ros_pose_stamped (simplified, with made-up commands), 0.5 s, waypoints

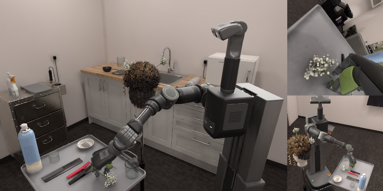R 642 102 991, 7 -29 -96, 97 23 0, 10, tips 16 32 113, 19 66 113, 6 50 70, -12 46 64, -26 44 58. Camera 575 769 1601, -16 -92 -37, -99 17 0
pose: {position: {x: 0.6423, y: 0.1024, z: 0.9915}, orientation: {x: 0.612, y: 0.776, z: -0.092, w: 0.118}}
gripper: {position: 0.0097}
thumb: {thumb_x: 0.0163, thumb_y: 0.0320, thumb_z: 0.1134}
index: {index_x: 0.0187, index_y: 0.0659, index_z: 0.1127}
middle: {middle_x: 0.0063, middle_y: 0.0499, middle_z: 0.0704}
ring: {ring_x: -0.0121, ring_y: 0.0462, ring_z: 0.0637}
little: {little_x: -0.0258, little_y: 0.0439, little_z: 0.0582}

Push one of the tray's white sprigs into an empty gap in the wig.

pose: {position: {x: 0.6415, y: 0.1044, z: 1.0069}, orientation: {x: 0.605, y: 0.782, z: -0.091, w: 0.119}}
gripper: {position: 0.0117}
thumb: {thumb_x: 0.0164, thumb_y: 0.0308, thumb_z: 0.1129}
index: {index_x: 0.0183, index_y: 0.0693, index_z: 0.1126}
middle: {middle_x: 0.0063, middle_y: 0.0499, middle_z: 0.0705}
ring: {ring_x: -0.0121, ring_y: 0.0462, ring_z: 0.0638}
little: {little_x: -0.0257, little_y: 0.0439, little_z: 0.0583}
